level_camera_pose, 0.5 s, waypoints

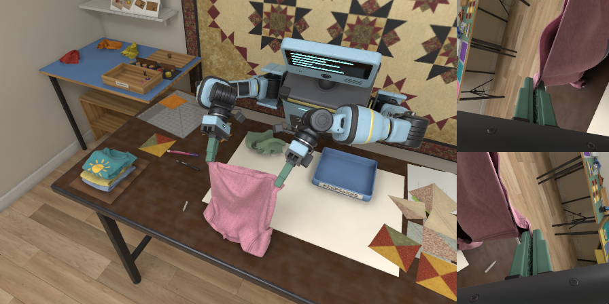R -63 633 661, -19 60 -78, -37 -78 -51, 3. L 136 639 564, -53 62 -58, 21 76 62, 3. Base. Camera 900, -1 68 74, 100 1 0
R484658415481560422463422449003 L534660391447562442521576562003 B500500500

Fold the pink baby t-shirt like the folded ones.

R498666415482562424462424447006 L548667391448564443523574563000
